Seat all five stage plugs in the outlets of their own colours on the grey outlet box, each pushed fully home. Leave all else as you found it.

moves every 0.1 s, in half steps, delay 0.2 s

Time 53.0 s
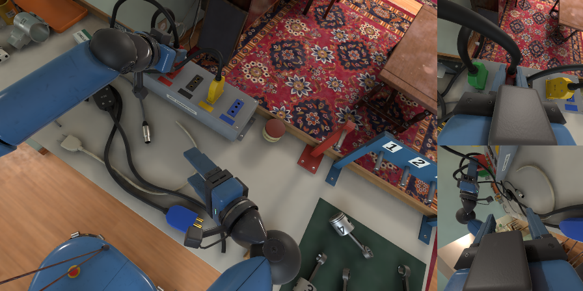C564 R503621295444539573513592462068e478598197 L491623372542561567585500447021e409588277

L500472500
hold
hold
L501476497505500497500
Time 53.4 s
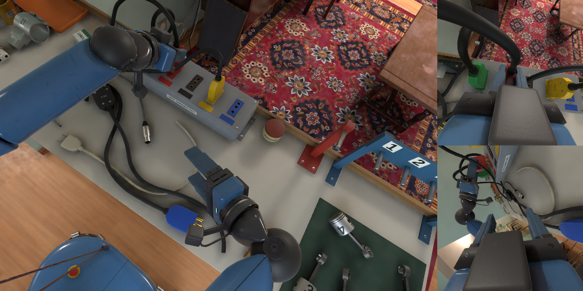C564 R503622296444539573513591462068e478598197 L491623372541562566585500447021e409588277

L498480494509502492500
L496484491512502492500
L495488489512500492500
L495488489
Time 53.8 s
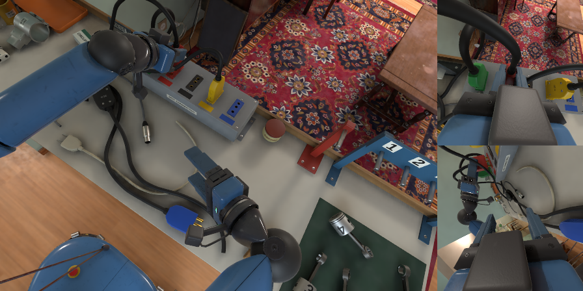C564 R503622295444539573513591462068e478598197 L491622372544558569585499447022e408589276

L492500488
L497504495497500502500
L500502500
hold
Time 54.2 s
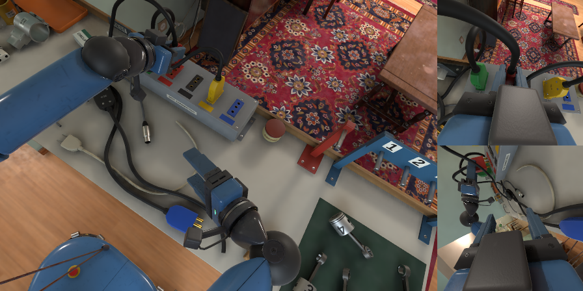C564 R503621294444539573513592462068e478598197 L490619370545554571585499447021e406590274

hold
hold
hold
hold
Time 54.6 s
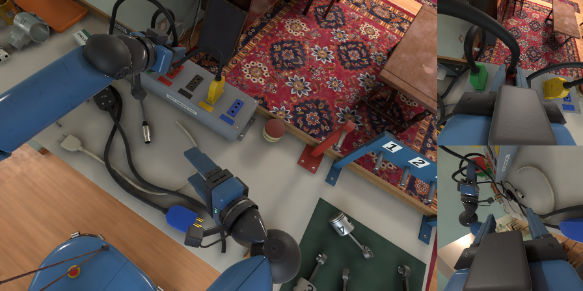C564 R503621295444539573513591462068e478598197 L491620371545555570585499447021e406590275

L500500500
hold
L499496503506500498500
L499490503511500495500
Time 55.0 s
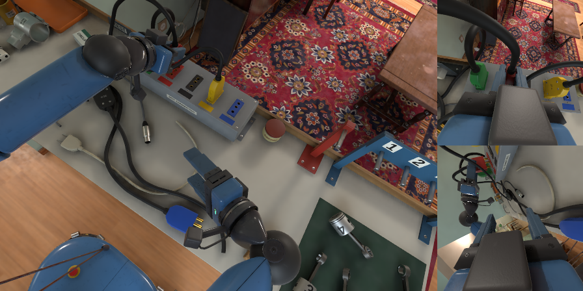C564 R503621295444539573513592462068e478598197 L491620371545555570585499447021e406590274

L499492498513502494500
L498494497511502495500
L498502497507500495500
L499506498
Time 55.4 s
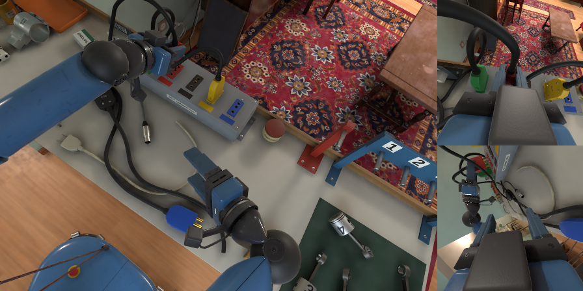C564 R503621295444539573513592462068e478598197 L491619371547549574584500446021e405591273

L500510500
L500512500
L500512500
L499512498
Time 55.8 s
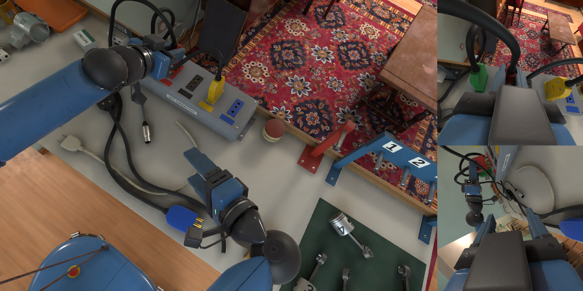C564 R503621295444539573513592462068e478598197 L490621371548547575584500446021e404591272

L497510499
hold
L500508500
hold
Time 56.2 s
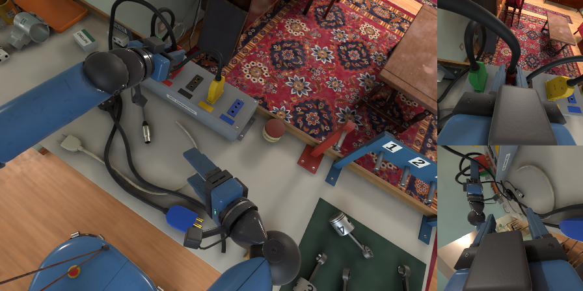C564 R503621295444539573513592462068e478598197 L490622371548546575584500446021e404591272

hold
L498514501
L498522501
L499528503497500502500
L501530504
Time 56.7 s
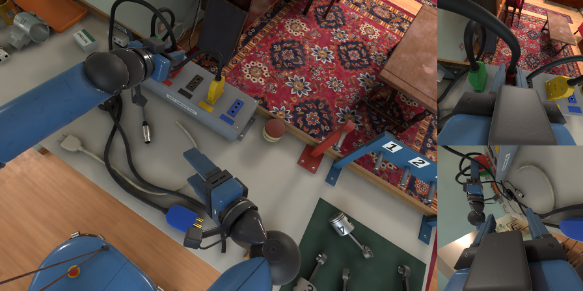C564 R503621295444539573513592462068e478598197 L490622371548546575584500446021e404591272

L501534504
L501540504495500503500
L502546506
L502550506
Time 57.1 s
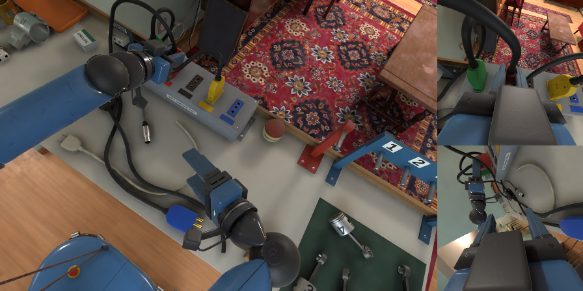C564 R502621294444538573514592462068e478598197 L490624371548546575584500446021e405591273

L501548509495500503500
hold
hold
hold
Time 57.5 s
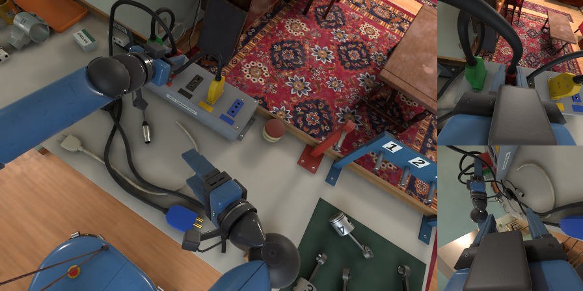C564 R502621294444538573514592462068e478598197 L491626371548547574584500446022e405590274

L501528504498498504500
L499518503499498503500
L498504501500500500500
L498494501502500499500
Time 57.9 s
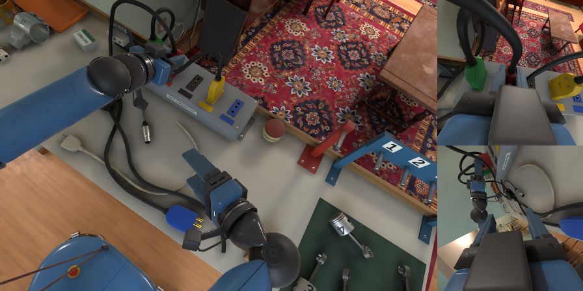C564 R502621294444538573514592462068e478598197 L490626371547547574584500446022e405591274

L500490500
hold
R499498498
hold
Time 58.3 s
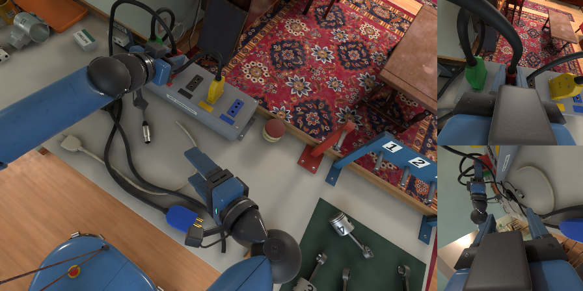C564 R503621295444539573513592462068e478598197 L490626371547547574584500446022e404591272

L499498498500500500500
hold
R498500497
hold
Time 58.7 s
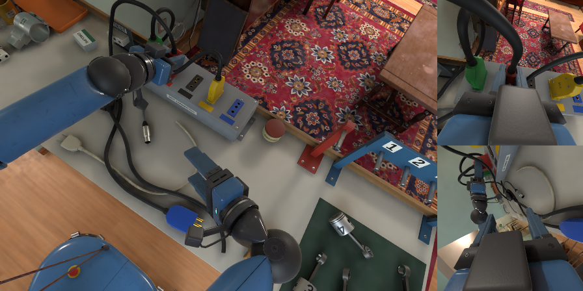C564 R503621295444539573513591462068e478598197 L490626371547547574584500446022e404591273

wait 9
L499498498500500500516
hold
hold
hold
hold
hold
hold
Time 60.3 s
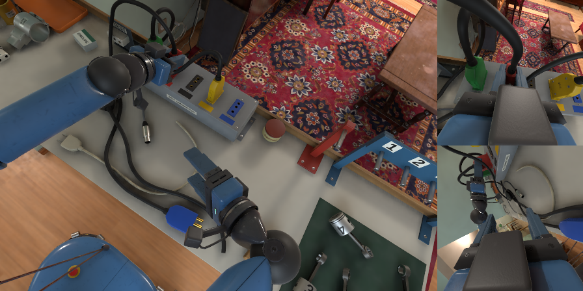C564 R503621295444539573513592462068e478598197 L490626371547547574584500446022e404591273

hold
L494494492
L484480477
L474470462
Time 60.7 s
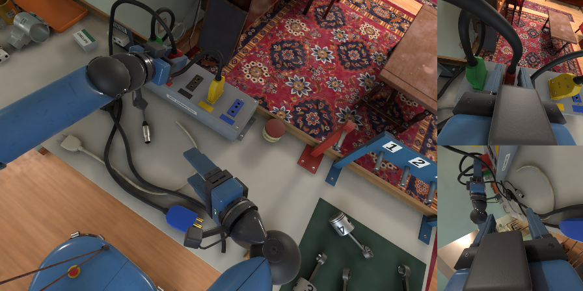C564 R503621295444539573513592462068e478598197 L490626371547547574584500446037e404591273

L466468455
L459470462497500502500
L449474482493500505500
L445482509490498507500
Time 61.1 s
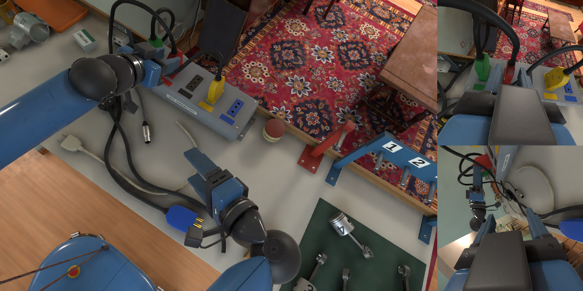C564 R503621295444539573513592462068e478598197 L485620364547547574584500446038e398595266

R501500502 L448496534488498508500
L464508549488500508500
L484522555490500507500
L505532553493498505500
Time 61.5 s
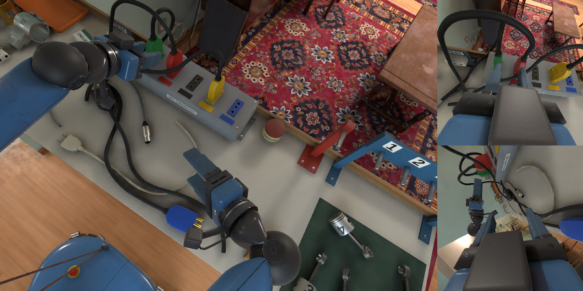C564 R503621295444539573513592462068e478598197 L474616364545554571585500447038e394596265

L517536546
L522532538
L519526531
L514518520
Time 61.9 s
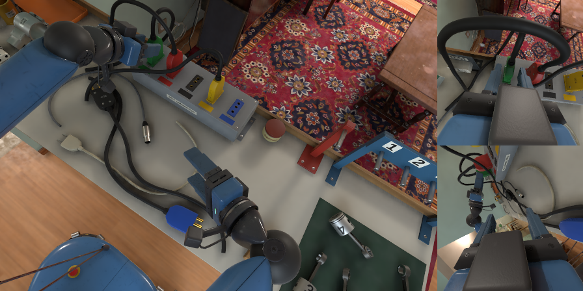C564 R503621295444539573513591462068e478598197 L474623376542559568585500447038e398593273

L506508508
hold
hold
L500498500500500500470
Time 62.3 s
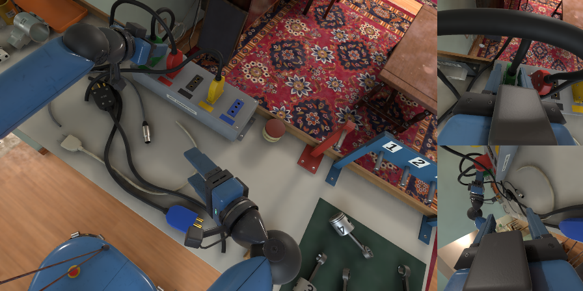C564 R503621295444539573513591462068e478598197 L477627381542559569585500447038e402590278

hold
hold
hold
hold
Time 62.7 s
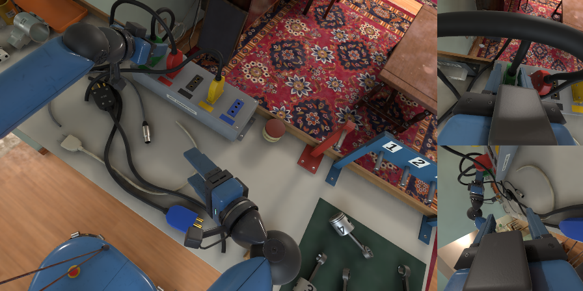C564 R503621295444539573513592462068e478598197 L477627381542559569585500447038e402590278

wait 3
L500502500
L500506500
L500514500498502501500
L501522502
L501528502497500502500
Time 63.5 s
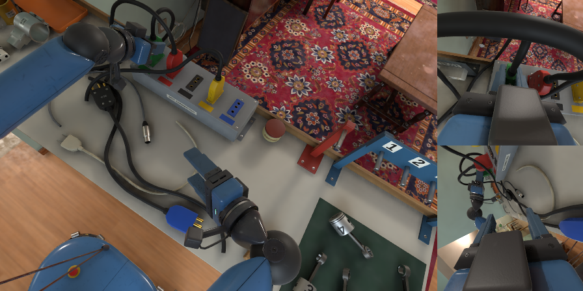C564 R503621295444539573513592462068e478598197 L477627381542559569585500447022e402590278

L501536502
L501544502495500503500
L501548504
L501546504
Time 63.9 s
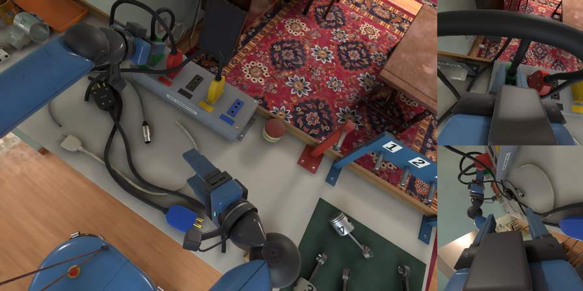C564 R503621294444538573514592462068e478598197 L477627380542559569585501447022e402589279

hold
R504504509
hold
hold
